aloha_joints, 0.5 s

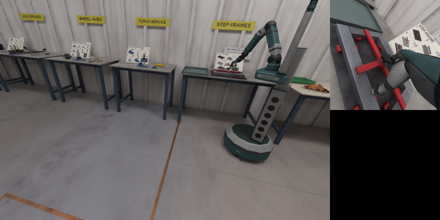R joints 27 24 126 -7 0, 509 -207 956, 0 0 -100, 89 -45 0, 56, tips 15 -3 124, 15 91 126, 6 44 74. Torso joints 675. Base. Camera -209 1831 1313, 61 -63 -48, -70 -71 5
[0.463, 0.421, 2.202, -0.126, 0.005, 0.58, 0.015, -0.003, 0.124, 0.015, 0.091, 0.126, 0.006, 0.044, 0.074, 0.675, 0.000, 0.000, 0.000]

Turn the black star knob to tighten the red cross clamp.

[0.416, 0.453, 2.143, -0.093, 0.005, 0.60, 0.015, -0.003, 0.124, 0.016, 0.096, 0.125, 0.006, 0.044, 0.074, 0.675, 0.000, 0.000, 0.000]
